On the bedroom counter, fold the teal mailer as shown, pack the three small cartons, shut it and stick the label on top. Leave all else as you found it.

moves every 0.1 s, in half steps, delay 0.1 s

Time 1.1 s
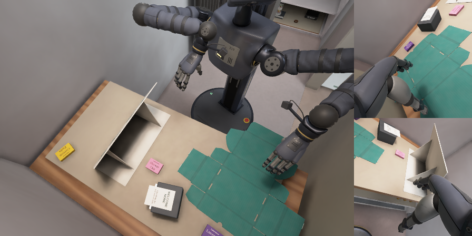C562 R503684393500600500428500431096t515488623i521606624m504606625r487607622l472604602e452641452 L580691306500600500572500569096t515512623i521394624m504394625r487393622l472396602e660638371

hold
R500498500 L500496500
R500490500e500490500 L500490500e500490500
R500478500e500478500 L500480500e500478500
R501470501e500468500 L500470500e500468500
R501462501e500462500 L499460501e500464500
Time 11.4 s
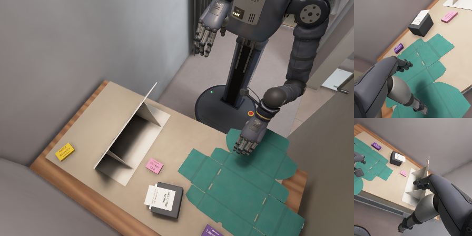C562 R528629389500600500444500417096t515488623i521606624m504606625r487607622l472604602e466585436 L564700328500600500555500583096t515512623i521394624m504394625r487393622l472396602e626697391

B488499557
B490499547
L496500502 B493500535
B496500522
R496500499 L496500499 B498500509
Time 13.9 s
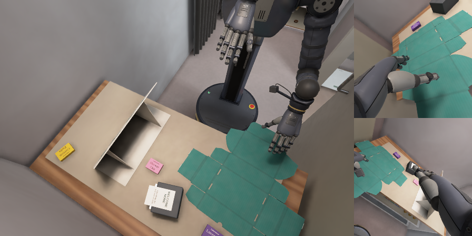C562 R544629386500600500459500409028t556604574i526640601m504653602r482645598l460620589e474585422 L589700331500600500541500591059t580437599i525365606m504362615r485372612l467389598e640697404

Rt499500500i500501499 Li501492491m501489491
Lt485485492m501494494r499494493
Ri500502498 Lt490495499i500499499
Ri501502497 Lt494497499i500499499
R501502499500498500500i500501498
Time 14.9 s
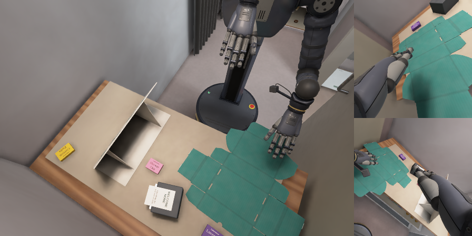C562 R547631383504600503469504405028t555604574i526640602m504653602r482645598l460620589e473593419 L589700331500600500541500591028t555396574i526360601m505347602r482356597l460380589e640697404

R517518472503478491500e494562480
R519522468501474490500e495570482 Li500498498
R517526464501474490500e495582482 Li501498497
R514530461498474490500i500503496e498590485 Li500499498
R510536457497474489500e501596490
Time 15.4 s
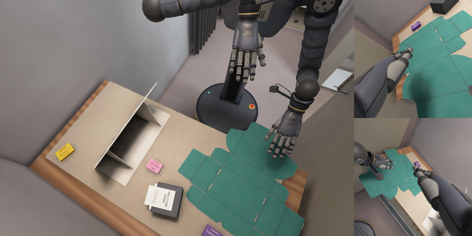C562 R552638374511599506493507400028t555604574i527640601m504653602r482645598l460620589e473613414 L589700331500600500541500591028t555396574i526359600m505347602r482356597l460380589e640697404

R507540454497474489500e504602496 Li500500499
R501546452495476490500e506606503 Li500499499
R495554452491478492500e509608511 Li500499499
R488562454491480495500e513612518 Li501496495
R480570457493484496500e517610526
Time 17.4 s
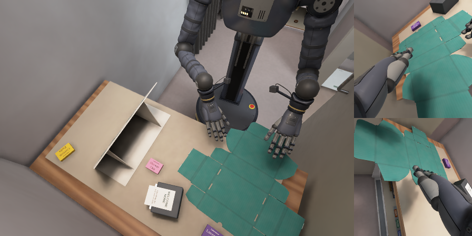C562 R528719359498600505536505407028t555604574i526641601m504653602r482645598l461620588e494693450 L589700331500600500541500591028t555396574i526359601m505347602r482356597l461380588e640697404

hold
R499500501
hold
hold
R510510495e494494495 L508512494
R518522489e491492489 L519526485501502499500
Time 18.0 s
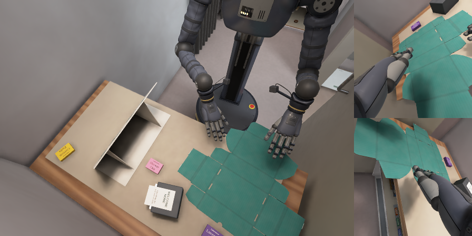C562 R528721359498600505536505407028t555604574i526641601m504653602r482645598l461621588e494693451 L589701331500600500541500591028t555396574i526359601m505347602r482356597l461380588e640697405

R529534483e498494485 L533548473503504500500
R538544480e502492480 L544564462503506500500
R533538482e507494484 L551574457501506499500
R522528488 L554578457501506499500
R511514494499500499500 L552576459503506497500
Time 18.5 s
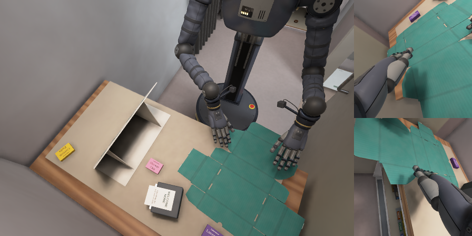C562 R536731354498600505536506407028t555604574i526641600m504653602r482645598l461621588e495691446 L601719321501600503546497589028t555396574i526359601m505347602r483356597l461380588e648696406

L547568462503504497500
L536552470501504499500
L523534481
L511516491
hold
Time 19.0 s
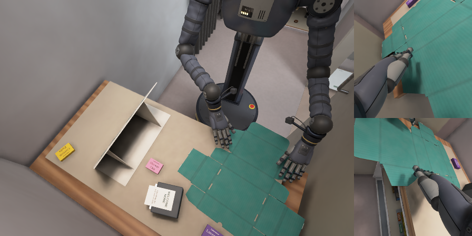C562 R536731354498600505536505407028t555604574i526641600m504653602r482645598l461621588e495691446 L610731314502600505548495587028t555396574i526359601m505347602r482356597l461379588e651694404

hold
hold
R500510500 L500508500
R500520500 L501518501
R499528501 L500528503
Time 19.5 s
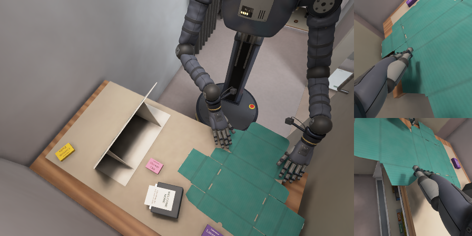C562 R536733354498600505536505407028t555604574i526641600m504653602r482645598l461621588e496692447 L610733314503600505548495587028t555396574i526359600m505347602r482356597l461379588e651694405

R499532501 L499534501
R501528501 L500528500
R500518500 L500518500
R500508500
L499504501
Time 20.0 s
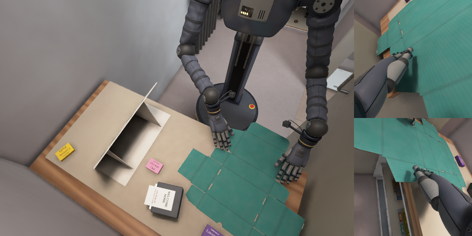C562 R536739354499600504536504407029t555604574i526642600m504654602r482645598l461621588e497692448 L610739314502600504548495588029t555396574i526359600m505346602r482356597l461379588e650695406

Ri501502496 Li501498496
hold
Ri501502496l499502497 Li501497496m500500501
R501502499i501503495m500499501 L497502500i501497495
R504502496i501503495 L493502502i501497495
R508500497i501502495 L492500506i502498495m500503503
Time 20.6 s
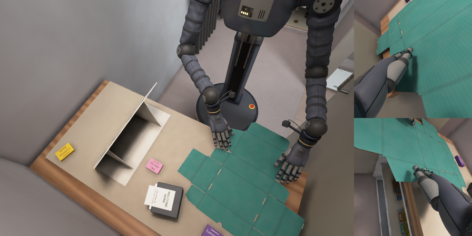C562 R536739354499600504536504407029t555604574i527642599m504654601r482645598l460621588e497693448 L609739314502600504548495588030t555396574i526357598m504345601r482356597l461379588e649695406

R513500504i501502495 L492500512m500504504
R519500521i500501497m501499501 L499500521i500499498m500503503
R525500540i500500501 L504500531i499500501m501500500
R532500554 L507500528m501501500
R537500557m502498502 L505500521l499498497
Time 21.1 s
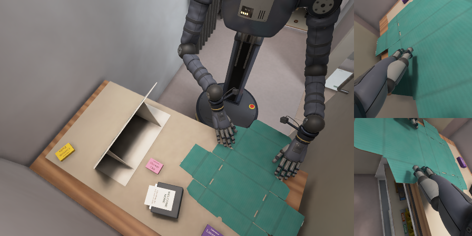C562 R542739361498600504536505407030t555604574i527644596m504654601r482645598l460621588e499695453 L609739320502600504548495588031t555396574i527356596m504346601r483356597l460379587e651696411

R543500554 L497500509
R547500552 L490500499
R550502552 L479500497m501500500
R550502552m500499501 L469500498
R550502549 L456500500m501499500
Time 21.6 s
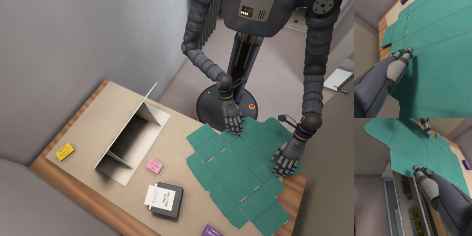C562 R555739376498600504536505407029t555604574i527644597m505653602r483645598l460621588e504699463 L605739321502600504548495588030t555396574i527356597m504347601r482356597l460379588e649697411

R545502545m500499502 L446500499
R541502538 L438500502m501501501
R535502533m500500501 L432500508m501502503
R526500527m501500500 L430500514m501502503
R518500525m500500499l500502497 L430500517
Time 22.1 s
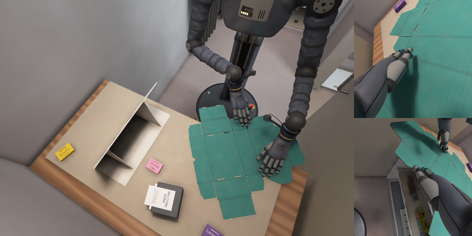C562 R566739386498600504536505407029t555604574i527644597m505653603r483645598l460621587e509702470 L588739323502600504548495588030t555396574i527356597m504346601r483356597l460379588e638699410

R508500521m500501498 L430500519m501501501e472504495
R501502517m500500499 L432502524m501501501e481500491
R498502514 L434502524e488498486
R496500513 L434500526e484498488
R495500512m500501500 L437500526m501502502e487496485
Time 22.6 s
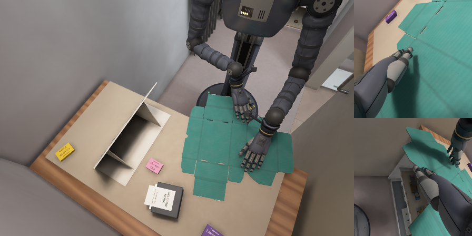C562 R567739391498600504536505407029t555604574i527644597m505652602r483645597l460621588e509702474 L569739329503600504548495588030t555396574i527356597m505346601r482356597l460379588e632699408

R493500510m499501500 L441500525e485496486
R493500507r500500499 L458502518e488498489
R494500503r499500499 L472502512m500503502l500498497e493498493
L489500506e498498496
Rm500501498 L496500502m500503503
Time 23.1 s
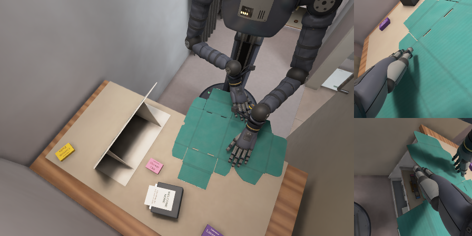C562 R565739393498600504536505407030t555604574i527644597m504654602r482645597l460621588e508702475 L559739333503600504548495588030t555396574i527356597m505347602r483356597l460379588e630698405

Rr500500501 Lm500501502
Rm500501499 Lm500500501
R500496500m500499501 L500498500m500502502
R500476500r501500500 L501478501
R500454500r500499500 L501456499
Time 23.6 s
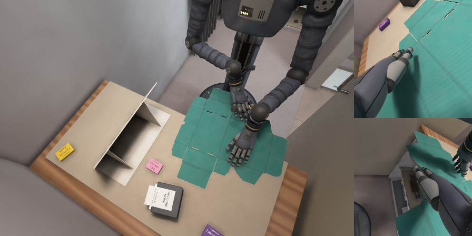C562 R565737393498600505536505407030t555604574i527644597m504653602r482645597l460621588e508702475 L559737334502600504548495588029t555396574i527356597m504349603r483356597l460379588e630698405

R500444500 L501446499m500499500
R500448500 L500448500m500498499
R493472499497504500500 L503464503502504504500m500498498
R484496496494510500500 L507478504502506510500
R470512494492518500500 L512478508503510517500
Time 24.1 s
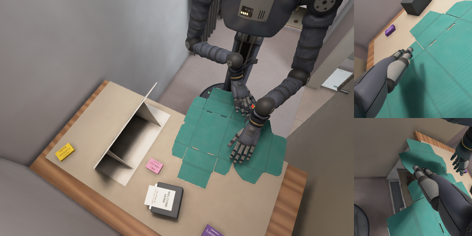C562 R564728392498600502532503405029t555604574i527644597m504653602r482644597l460621587e508702474 L559726334499600505550496586030t555396574i527356597m504347602r483356597l460379588e631698403

R460518490487526499500e490498534 L517472511505514524500
R453522486486530501500e491498539 L520468511507516528500
R450524483483532501500e500500538 L519468512505518530500
R450524481483534501500 L517468511505518530500
R450522478483532501500 L517470511507518531500
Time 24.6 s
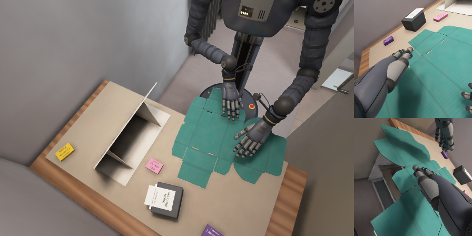C562 R551733388497599489504489401029t555604574i527644597m504653602r482644597l460621587e507702484 L563717337475596512563507577030t555396574i527356597m504347602r483356597l460379588e643697405

R450522475483532501500 L517470511507518531500
R451522473483532501500 L517472511507518528500
R449522472485532502500 L516476515505516527500
R448522471486532501500e510500498 L518486525502512524500
R457524473486528501500e494500486 L524504542498506514500
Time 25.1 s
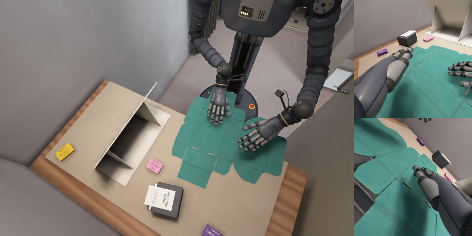C562 R536739380492597476474475407029t555604574i527644597m504653602r482644597l460622587e512702488 L568710342454586521571521567030t555396574i527356597m504347602r483356597l460379587e653695409

R464528477487522502500e498500487 L528522558493500504500
R478534485492512500500 L532536574489494498500
R490538493497506500500 L537544584486490495500
R496542499 L537548586484490493500
R500540500 L537548584484490491500
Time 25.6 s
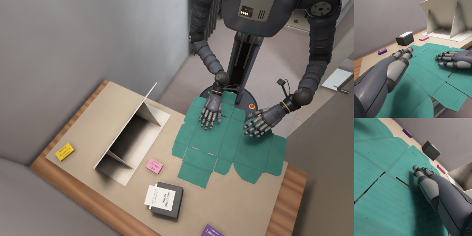C562 R531748376488595471464468412031t555604574i527644596m504655599r482645596l460622587e513702486 L577720361454588508567529568030t555396574i527356597m504347602r483356597l460379587e663694436

R500536503 L537550584484492491500e520472620
R499534504m500498503r501499502 L535550582486492492500
R499530504t499500500 L535550579486490492500
R499528504i500496505m500496506l500497503 L537552578487490491500
Ri500495506m500495507r501496506 L538550579487490491500
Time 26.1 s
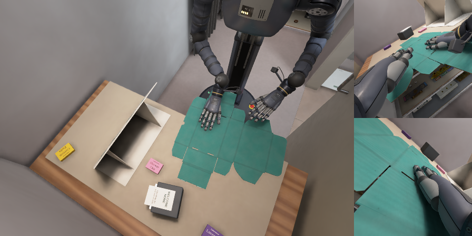C562 R531751375486593466465464414034t555604573i527648591m504659595r482649592l460624583e515702486 L588733384461592491563534570030t555396574i527356597m504347602r483356597l460378587e669682466

Rt501499502i500494507m501492510r501495507l500498501 L537552578486492492500
Rt500500502i500494508m501491510r501493509l500496504 L532558571484496493500
Rt501499502i500493508m501491510r501493509l500498500 L529564560483498495500
Ri500493509m500491510r501493508 L521570542481506496500
Rt501499501i500492509r502493508l500497501 L517574526482512499500l500498497
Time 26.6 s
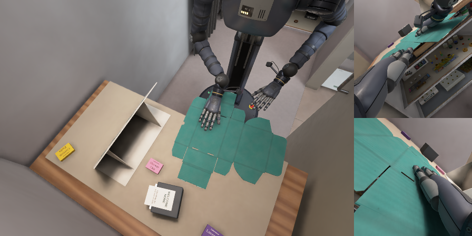C562 R531750375486593466465463414032t555604575i527646594m504657598r482647595l460623584e515702486 L597750402466591475564542565030t555396574i527356597m504347602r483356597l460378587e682671467

Rm501491510r502491509l500500498 L512562511486514501500
Ri500491509m501490511r502490510l499503496 L507542501492510500500
Rm501490511r502493506l500501500 L501520499496506499500
Rm501490511r502490510l500501500
Ri500492509m501489511r502493506
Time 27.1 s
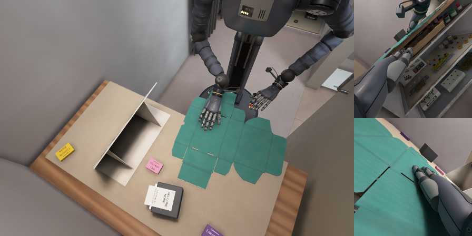C562 R531750375485592465465462414032t556603575i527645595m504656599r482646596l460624583e515702486 L599759404464588470568547556030t555396574i527356597m504347602r483356597l461378587e686673453

Rt500500499m501488512l500498503
Ri500491510m501488513
Ri500490510r501493507l500499502
Rr501494506 L497500494
Ri500489511m501487514l501499501 L497502494
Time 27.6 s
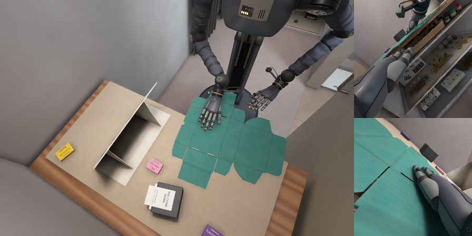C562 R531750375486592465465462414032t556603574i527645595m504656599r482646595l460623585e515702486 L599759404464588470568547556030t555396574i527356597m504347602r483356597l461378587e686673453

Rl500500501
Rr501495506
Ri500489511m501488513
Ri500489512r501494507l501498502
Ri500488512m501487513r502493508l501497503 L494500492
